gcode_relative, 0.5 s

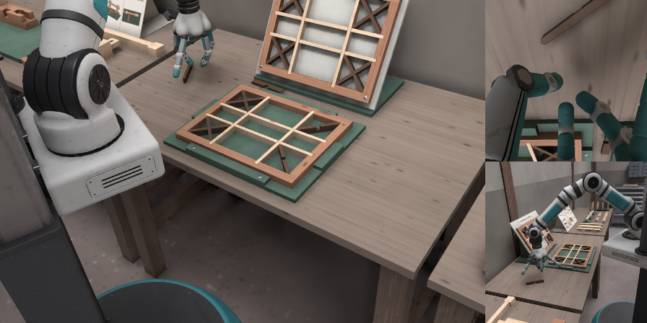R 463 428 73, -2 -6 -100, 82 -57 2, 23, tips 0 -19 146, 113 -37 129, 11 15 147, -12 16 147, -112 -37 130. Base. Camera -15 -822 769, 33 70 -63, 87 -48 -8

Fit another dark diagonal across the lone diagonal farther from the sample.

G91 G1 X-18.4 Y43.2 Z-16.3 A2.1 B-1.1 C-1.6 S22.7
